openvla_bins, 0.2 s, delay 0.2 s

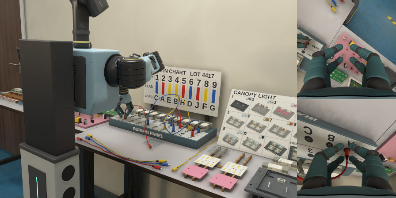R -138 87 1550, 1 91 42, -97 -9 22, 10, tips 19 -14 131, 19 13 131, -19 14 131, -19 -13 131. L -366 -77 1532, -3 100 0, -100 -3 0, 16, tips 19 16 131, 19 -16 131, -19 -16 131, -19 16 131. Base. Camera 504, 3 -98 -22

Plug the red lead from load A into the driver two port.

128 125 127 128 128 128 37 128 128 128 128 128 128 128 127 128 128 129 129 128 128 128 128 128 128 36 128 128 128 128 128 128 128 128 128 128 128 128 128 128 128
